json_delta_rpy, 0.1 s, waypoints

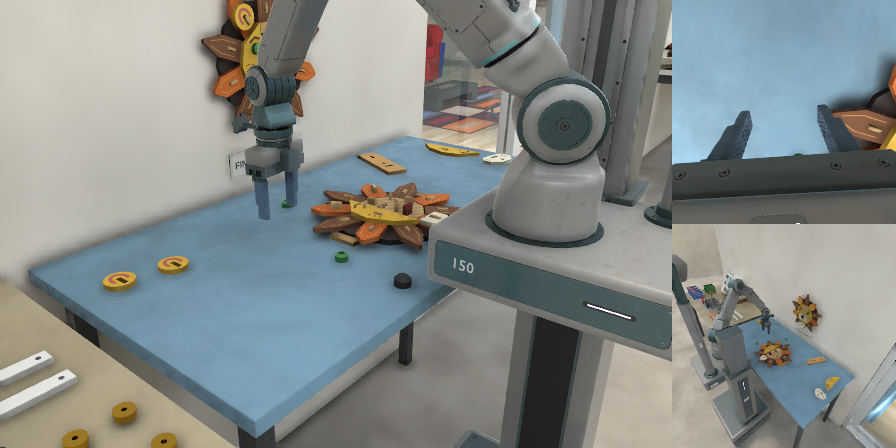R 142 -464 903, -1 1 -100, -100 -8 1, 69. Base. Camera 865 269 1302, -71 -58 -39, -63 78 -1

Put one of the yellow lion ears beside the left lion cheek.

{"arm": {"position": {"x": 61.1, "y": -27.6, "z": 0.0}, "rotation": {"roll": -0.2, "pitch": -0.3, "yaw": -1.4}}}
